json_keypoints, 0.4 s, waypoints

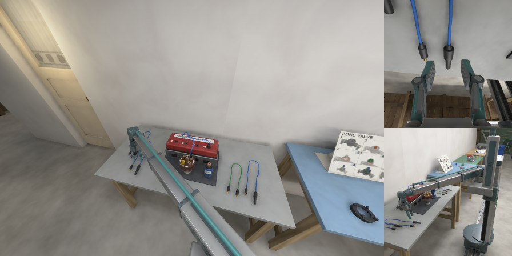R 546 765 83, -33 -8 -94, 22 -97 0, 44. Base. Camera 38 191 901, 76 19 -63, 25 -97 0
{"arm": {"points": [586.1, 773.7, 195.9, 539.0, 795.8, 83.1, 553.3, 733.4, 83.1]}, "base": [0.0, 0.0, 0.000]}

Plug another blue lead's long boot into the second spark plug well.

{"arm": {"points": [562.4, 763.7, 137.2, 516.6, 788.1, 24.4, 527.6, 725.0, 24.4]}, "base": [0.0, 0.1, 0.000]}
